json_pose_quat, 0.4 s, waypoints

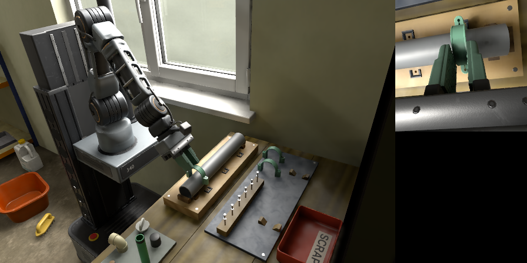R 501 -63 96, 64 5 -76, 5 -100 -2, 17. Base. Camera 961 -568 612, -55 66 -51, 79 61 -7
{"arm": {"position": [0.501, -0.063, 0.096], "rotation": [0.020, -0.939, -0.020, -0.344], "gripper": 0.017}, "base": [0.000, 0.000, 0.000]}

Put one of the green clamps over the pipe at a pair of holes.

{"arm": {"position": [0.501, -0.063, 0.074], "rotation": [0.023, -0.938, -0.019, -0.345], "gripper": 0.010}}
